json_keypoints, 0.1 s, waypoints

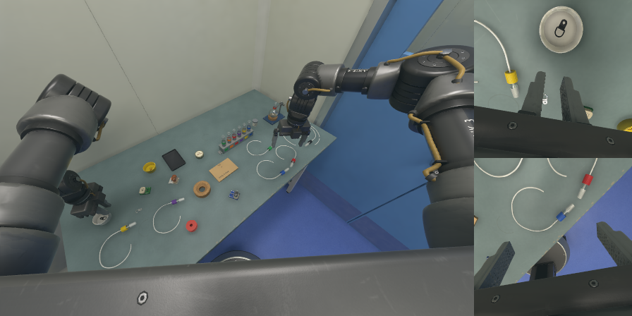R 579 -249 198, 0 0 -100, 0 -100 0, 110. L 372 511 84, 0 0 -100, 98 19 0, 22. Base. Camera 124 -3 714, 60 -3 -80, -5 -100 0
{"right": {"points": [579.4, -249.2, 317.9, 579.3, -184.3, 197.9, 579.3, -314.3, 198.0]}, "left": {"points": [371.9, 510.8, 203.5, 392.5, 515.0, 83.6, 351.7, 507.3, 83.5]}, "base": [0.0, 0.0, 0.000]}

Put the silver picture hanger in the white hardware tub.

{"right": {"points": [579.8, -249.8, 317.6, 579.8, -184.8, 197.6, 579.7, -314.8, 197.6]}, "left": {"points": [391.2, 429.2, 186.9, 414.0, 443.0, 66.9, 368.4, 415.0, 67.0]}}
